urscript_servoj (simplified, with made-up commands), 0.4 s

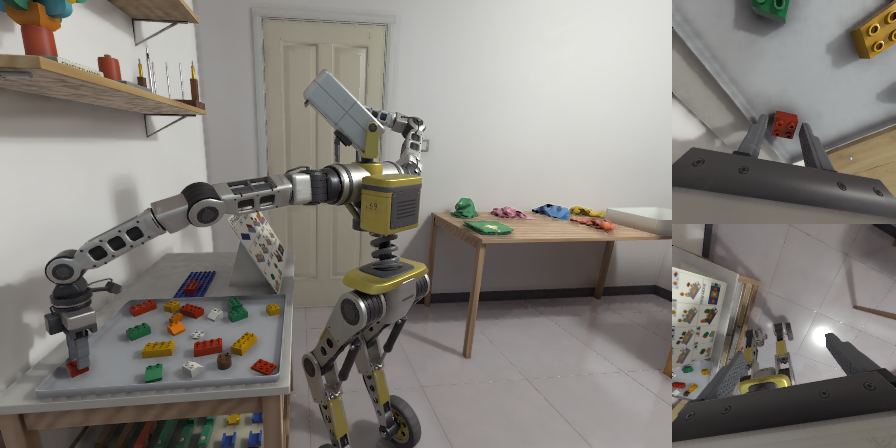R joints 148 46 -112 103 -47 103 -125, 345 -205 429, 0 0 -100, 0 -100 0, 110. L joints 84 87 -148 29 -31 61 -151, 140 790 36, -1 6 -100, -98 -20 0, 44. Torso joints 382. Base. Camera -688 777 503, 72 -64 -25, -66 -75 1
right: servoj([2.5885, 0.8000, -1.9505, 1.8035, -0.8229, 1.7973, -2.1876])
right: rq_move(0)
left: servoj([1.4574, 1.5135, -2.5809, 0.5026, -0.5368, 1.0595, -2.6297])
left: rq_move(152)
set_torso([0.382])
set_base([0.000, 0.000, 0.0000])

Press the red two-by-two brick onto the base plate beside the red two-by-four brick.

left: servoj([1.3091, 1.4757, -2.5777, 0.4775, -0.3702, 1.0285, -2.6732])
